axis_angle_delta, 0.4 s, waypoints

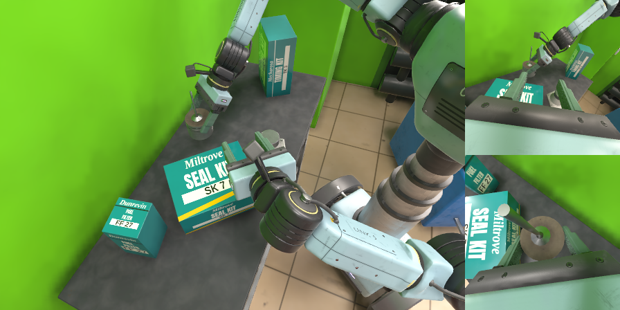R 503 -430 116, 60 1 -80, 0 -100 -1, 75. L 494 -176 265, -16 -95 -26, -99 17 0, 60. Camera 658 139 700, -24 -55 -80, -87 48 -7

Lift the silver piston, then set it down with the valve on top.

right position: 0.8 -3.8 -5.2; rotation: -0.01 -0.05 -1.00 5.8; gripper: 6.5
left position: -0.1 0.0 0.0; rotation: -0.23 -0.27 0.93 0.1
